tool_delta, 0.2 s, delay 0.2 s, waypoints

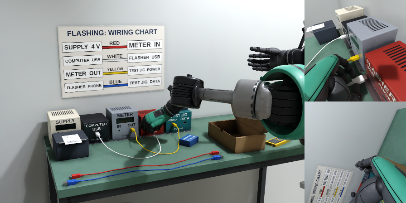R 385 150 1343, -95 -11 29, 22 39 89, 96, tips 15 -12 123, 21 106 124, 4 106 125, -13 107 122, -28 104 102. L -11 493 1424, -17 88 44, 95 3 30, 4, tips 17 -33 107, 18 -59 109, 7 -45 63, -10 -42 56, -22 -41 51. Base. Camera 527, 0 25 97, 100 0 0

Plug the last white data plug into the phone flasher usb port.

R500500500500500500500 L503499504501497500496t504476483i506525480m500501501r500500500l501501501 B500500500
